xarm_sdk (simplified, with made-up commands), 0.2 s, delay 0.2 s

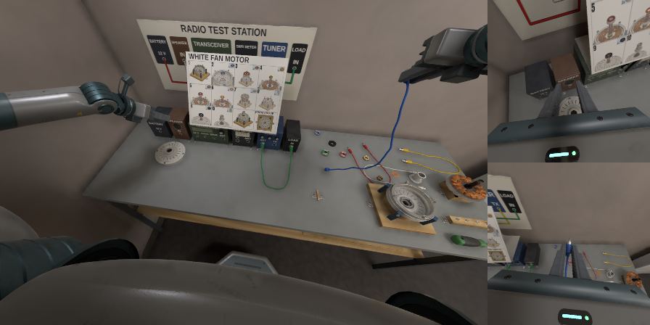R 617 -351 452, 75 -11 -65, -14 -99 0, 15. L 650 457 200, 65 -11 -75, -18 -98 -1, 37. Base. Camera 127 12 663, 58 9 -81, 15 -99 0
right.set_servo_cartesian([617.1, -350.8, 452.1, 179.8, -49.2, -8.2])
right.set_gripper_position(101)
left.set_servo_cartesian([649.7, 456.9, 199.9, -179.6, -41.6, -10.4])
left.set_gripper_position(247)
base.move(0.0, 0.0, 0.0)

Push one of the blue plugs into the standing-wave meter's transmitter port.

right.set_servo_cartesian([621.4, -348.1, 491.3, 180.0, -49.8, -7.4])
right.set_gripper_position(0)
left.set_servo_cartesian([649.6, 457.0, 199.8, -179.6, -41.6, -10.4])
base.move(-0.1, 0.0, 0.0)
